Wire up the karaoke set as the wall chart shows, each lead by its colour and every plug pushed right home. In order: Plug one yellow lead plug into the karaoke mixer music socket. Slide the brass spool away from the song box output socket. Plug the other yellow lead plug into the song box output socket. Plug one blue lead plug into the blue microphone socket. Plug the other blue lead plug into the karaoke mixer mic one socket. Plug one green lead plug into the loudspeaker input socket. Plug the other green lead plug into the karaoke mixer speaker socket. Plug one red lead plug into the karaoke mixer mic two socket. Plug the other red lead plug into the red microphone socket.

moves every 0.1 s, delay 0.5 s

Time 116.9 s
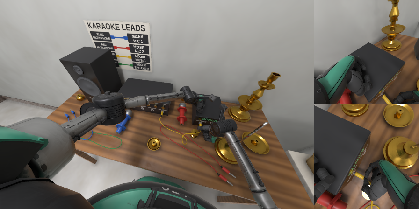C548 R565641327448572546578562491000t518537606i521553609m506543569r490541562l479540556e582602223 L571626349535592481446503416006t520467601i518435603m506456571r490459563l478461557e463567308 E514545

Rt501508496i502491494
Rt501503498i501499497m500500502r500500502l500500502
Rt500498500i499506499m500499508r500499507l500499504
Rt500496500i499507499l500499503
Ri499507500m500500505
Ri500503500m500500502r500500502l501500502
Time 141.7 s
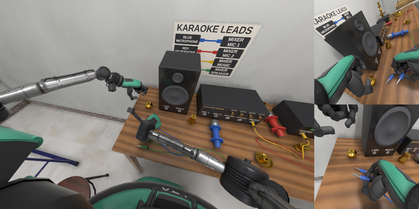C548 R489632334464589529569505572002t518533607i518557608m506544564r490540558l479541552e563591261 L478605357522598498411519458017t517475607i517431608m506457574r490460566l479461560e393545287 E514545

R545490491496515505500e521501485
R537492493497513504500e517500488
R528494495498510502500
R515497497498506501500
Rt500506497i502492495
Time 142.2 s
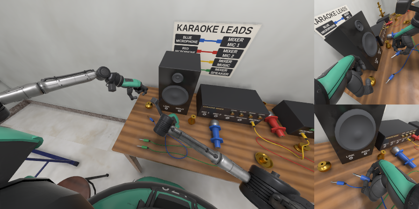C548 R514624330465588533586517548003t518533606i518557608m506545563r490542556l478542551e576593254 L478605357522598498411519458017t517475607i517431608m506457574r490460566l479461560e393545287 E514545

Rt499503498i501494497
hold
hold
Rt500503498 B500499501
B500497505
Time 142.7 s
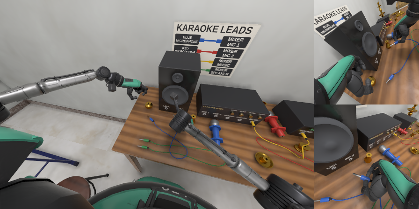C548 R528621327466587535592523532003t518533606i518557608m506545563r490543556l478542551e584593249 L478605357522598498411519458017t517475607i517431608m506457574r490460566l479461560e392545287 E514545

B501495508
B501496507
hold
hold
hold
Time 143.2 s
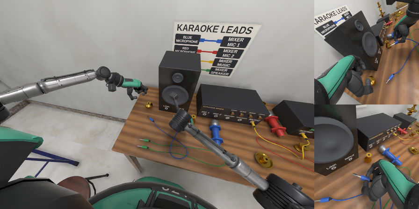C548 R528621327466588535592523532003t518533606i518557608m506545563r490543556l478542551e584593249 L478605357522598498411519458017t517475607i517431608m506457574r490460566l479461560e393545287 E514545

hold
hold
hold
R510500499500502501500 L510502496501501500500t499505500i499495500
R521500497500504502500 L520504492502503499500t499509501i499490500
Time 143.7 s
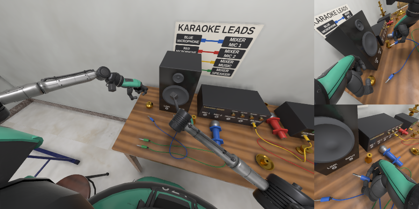C548 R528621327466587535592523532003t518533606i518557608m506545563r490543556l478542551e584593249 L478605357522598498411519458017t517475607i517431608m506457574r490460566l479461560e393545287 E514545

R534500495499507503500 L533507486503505499500t499508501
R543500493499509503500 L543508483504506499500
R548502488499510504500e528494475 L550510480504507499500
R549504482499511505500e530492469 L551510480504507499500
R544507472500512505500e528492462 L551510479505508498500
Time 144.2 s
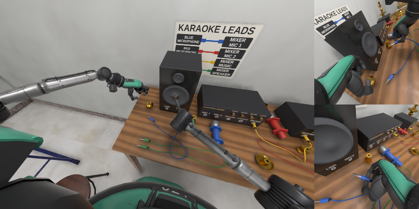C548 R532621327466587536592524529003t518533606i518557608m506545563r490543556l478542551e587593247 L482606355522597499410520460024t516480607i516426608m506457574r490460566l479461560e394546288 E514545

R537510464500512504500i501493496e525491456 L551510479505508498500
R530513457500512504500t500504498e523489454 L551511479505507498500
R525514454500512504500i502492495e522485453 L552510480505507498500e531509519
R521516452500511505500 L552511479505507498500
R519515452500511505500 L552510479505507499500
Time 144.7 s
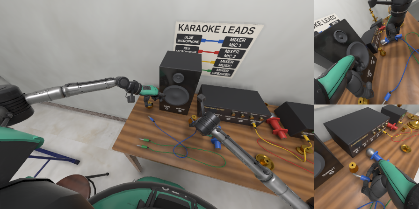C548 R553622321466585540594531514003t518533606i518557608m506545563r490543556l478542551e597591236 L503610347524597502407524471031t516484607i516421608m506457574r490460566l479461560e400550294 E514545

R519516451500511504500t499505497 L551511479504508499500
R518517452501511504500e512471457 L551511480504508498500
R516519459501510504500e503478458 L551511479505507498500
R514520468500509503500e494488463 L551510479505507498500
R510518484500506502500t500503498i501494496e486502474 L551510479505507498500
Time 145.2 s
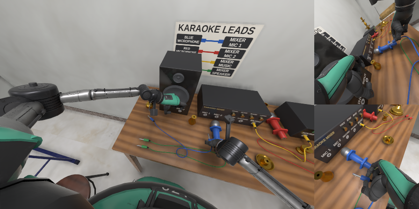C548 R567629299468582547592539495003t518533607i519557608m506545563r490543556l478542551e609584213 L530616337528596507405528486031t516484607i516421608m506457574r490460566l479461560e415555304 E514545

R505515498e482513485 L551511480505507498500
R501509504e484514492 L551512480505508498500
R500504502e489509495 L550512481505508498500
R500501500 L545513482504507498500
L538514484504505498500
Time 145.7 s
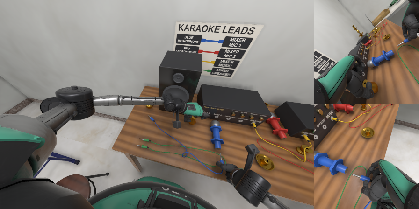C548 R576639279471579554587545479003t518533607i519557608m506545563r490543556l478542551e612573189 L559621325532594510405532503031t516484607i516421608m506457574r490460566l479461560e441564309 E514545

L524514491503504499500
L510515497
L501510501
Rt500504498 L499504500
Ri501493497
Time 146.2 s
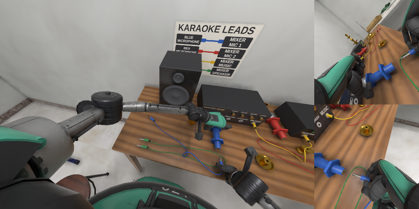C548 R577642280471579554587545479003t518533607i519557608m506545563r490543556l478542551e608577186 L582627316536593512407534516031t516484607i516421608m506457574r490460566l479461560e460567307 E514545

hold
Ri500493496
Rt500505497
Ri501492495
hold
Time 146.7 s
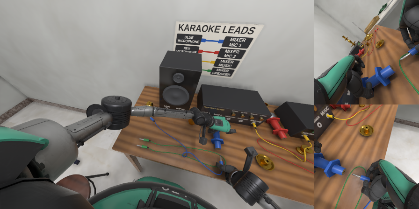C548 R577642280471579554587545479003t518533607i519557608m506545563r490543556l478542551e608577187 L586632314537592513408534520031t516484607i516421608m506457574r490460566l479461560e468569304 E514545

hold
L500500501
hold
hold
hold
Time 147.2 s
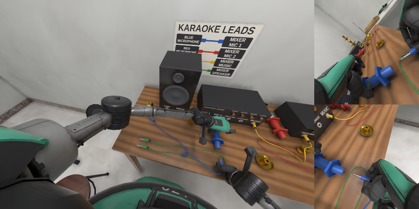C548 R577642280471579554587545479003t518533607i519557608m506545563r490543556l478542551e608577187 L586632314537592513408534519031t516484607i516421608m506457574r490460566l479461560e467569304 E514545

R496499493500501500500e493502492 L497505492500502499500
R493499487e486503484 L495511485500503499500
R492499485e485502482 L494517483500503500500e497506497
R493499488500501500500e488501486 L496519487500502500500t500498499i500503499e501506495
Re493500492 L498520494t501493499i501508500e503508493
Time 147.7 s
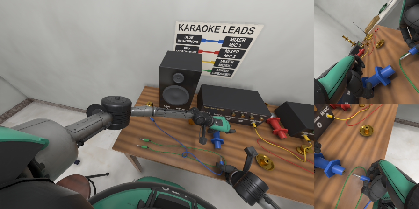C548 R577642280471579554587545479003t518533607i519557608m506545563r490543556l478542551e608577187 L586632315537592513408534519031t516484607i516421608m506457574r490460566l479461560e468569304 E514545

L499518498500501500500t501496500i501511500e503509493
R500500500 L499511500t501496499i501503499
L500504500t501487496i501510495m500500497r500500497l500500498
Lt502478492i503516492m500500497l501500497
R500500500 Lt502481493i503516493m500500497r500500497
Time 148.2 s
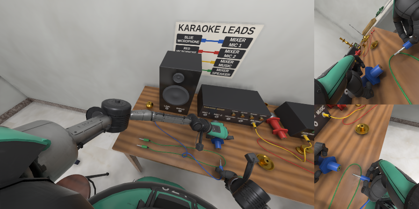C548 R574642274472579554586545477003t518533607i519557608m506545563r490543556l478542551e602577180 L585640309538592512409535523027t516482607i516424608m506457574r490460566l479461560e467573302 E514545

Lt502486496i502512496m500500497r500500497l501499497
Lt501492497i501508497m500500497r500500497
Lt501491496i502510496m500500497r500500497l500500498
Lt501489495i502512495m500500497r500500497l500500498
Lt500493497i501508497m500500497l500500498
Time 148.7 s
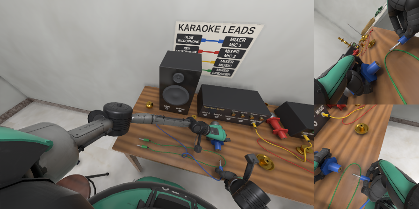C548 R574641274472580554586545477003t518533607i519557608m506545563r490543556l478542551e602577180 L584643308538592512409534523014t517473606i517432606m506456572r490460564l479461557e468574301 E514545

Lt500491496i501510496m500500497r500499497l500499498
Lt500492497i501509497m500500497l500499498
Lt501491496i502510496
R500500501 Lt501488495i502513495m500499498r499499499l500499499
R503501509497501501500 Lt501485494i503515493l500499499
R506502516494502502500 Lt501483493i503517492r499498499
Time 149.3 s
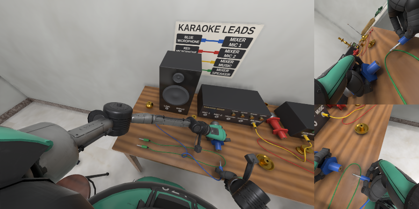C548 R574642274472580554586545477003t518533607i519557608m506545563r490543556l478542551e602577180 L584643308538592512409534524014t517473606i517431606m506456566r490460559l479460553e468574301 E514545

R506501520495502501500 Lt502481491i504518490
R505500517497501500500
R503500510 Lt502479490i504521490
R501500504
hold
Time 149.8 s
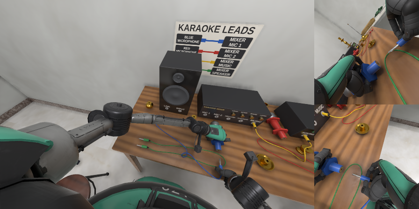C548 R575642277472581552586545475003t518533607i519557608m506545563r490543556l478542551e602579181 L584643309538592512409534523014t517473606i517431607m506455563r490459556l478458551e468574301 E514545

hold
hold
R501500500501497500500
R501500499501493500500
R502500500501493500500 Lt503478489
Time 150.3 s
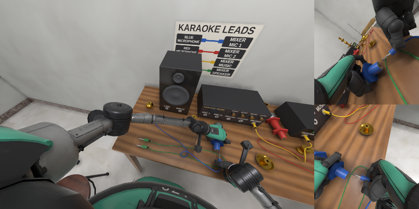C548 R576642282472582549585545472003t518533607i519557608m506545563r490543556l478542551e600585187 L585642309538592512409535523014t518473606i525433606m506455563r490457556l478458551e468574301 E514545

R502500502501494500500e509492502
hold
hold
R500500500
hold
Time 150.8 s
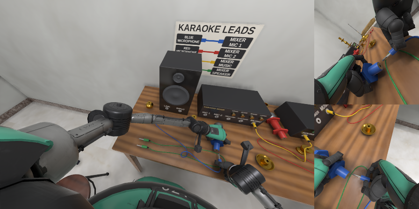C548 R576642282470582548587545478003t518533607i519557608m506545563r490543556l478542551e601583187 L584642308538592512409535523013t517472607i526433607m506455563r490457556l478458551e467574301 E514545

Lt504478488
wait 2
R498500500500502500500
R496500499500505500500 Lt505478488i495520489
R494500499499507500500
R493499499499507500500
R495500501500505500500
R498500502500503500500
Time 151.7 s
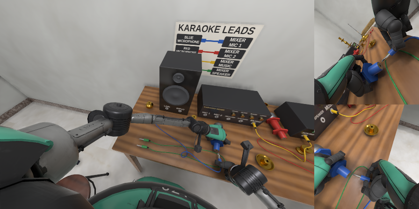C548 R577643283468582548587545481003t518533607i519557608m506545563r490543556l478542551e603582187 L584642309538592512409535523013t518472607i526433607m506455563r490457556l478458551e467574301 E514545

R500500502 Lt506478488
hold
hold
hold
hold
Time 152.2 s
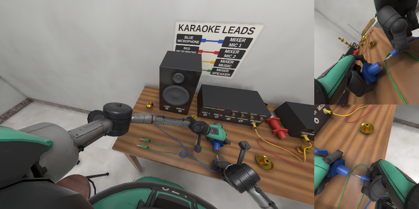C548 R574643283473582551585545473003t518533607i519557608m506545563r490543556l478542551e599586188 L584642308538592512409535523013t518472607i526433607m506455563r490457556l478458551e468575301 E514545

R501500501
R501499503499500501500 Lt507478488
R501499505498500501500
R502499506
R502500506
R502500506
R501500505
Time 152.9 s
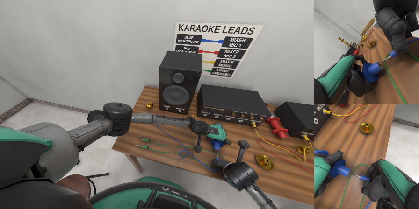C548 R574643283473582550584545471003t518533607i519557608m506545563r490543556l478542551e598587189 L584642308538592512409535523013t519472607i526433607m506455563r490457556l478458551e467574301 E514545

hold
Rt501503498i501494496
hold
hold
R502500504t501506497i501492495m500500501
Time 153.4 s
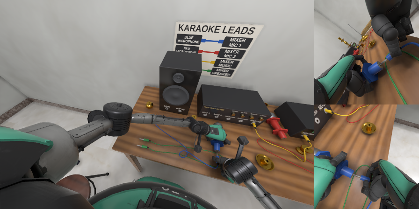C548 R575643286472583549584545471003t518533607i519557608m506545563r490543556l478542551e598588191 L584642308538592512409535523013t519472607i526433607m506455563r490457556l478458551e468574301 E514545

R503500507t500509496i501489494
R503500510t501509495
R503500510t501510495i502488493m500500499
R503499511t502512494i503486491
R504499512t503515492i504484489
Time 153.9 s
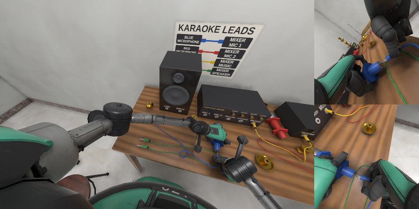C548 R575643287472583549584545471003t518533607i519557608m506545563r490543556l478542551e598589192 L584642309538592512409535523013t520472607i526433607m506455563r490457556l478458551e468574301 E514545

R503500512t503517491i504482488e501503511
R504499513t503519489i504481486
R505499514t504520488i505479484
R505499514
R504498511t505520488i505479485
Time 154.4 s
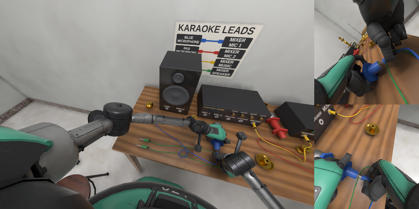C548 R576643291472583549584545471003t517534606i518557608m506545563r490543556l478542551e597590195 L584642309538592512409535523013t520472607i525433607m506455563r490457556l478458551e468574301 E514545

hold
hold
R502499506 L499502493
R502499507 L499502491
R503498508 L499502490
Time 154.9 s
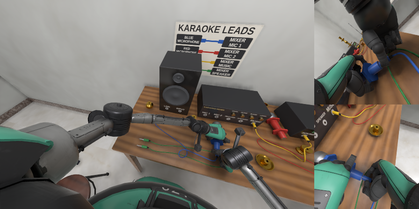C548 R577643295472583548584545471002t515534606i518557608m506545563r490543556l478542551e597592199 L584642310538592512409535523013t520472607i525433607m506455563r490457556l478458551e468574301 E514545

R503498509 L498502488t500479489i496519490
R503498509 L498502488
R502498509 L499501489
Li504521488
hold
L501501490t506478488i502523487
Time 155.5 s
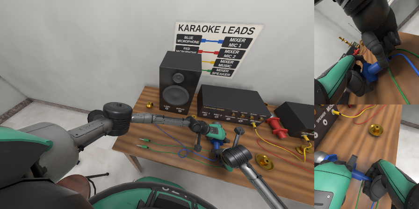C548 R577643295472583548584545470002t515535606i518558608m506545563r490543556l478542551e597592199 L584642310538592513409535522013t519472607i525433607m506455563r490457556l478458551e467574301 E514545

hold
Li494521488
R503497505501500499500
Lt508479488i500523486
hold
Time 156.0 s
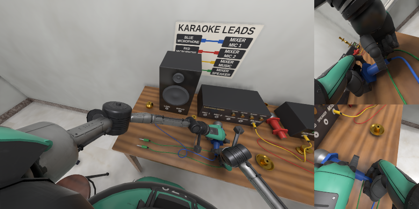C548 R576644296472583548584546471002t514534606i518558609m506545563r490543556l478542551e596593200 L584642308538592512409535522011t515470606i528433608m506455563r490457556l478458551e467574301 E514545

R503498504
R505498502 L503501494
R508498499 L507501493
R513498496 L514501491t507479488
R518498494 L519501489
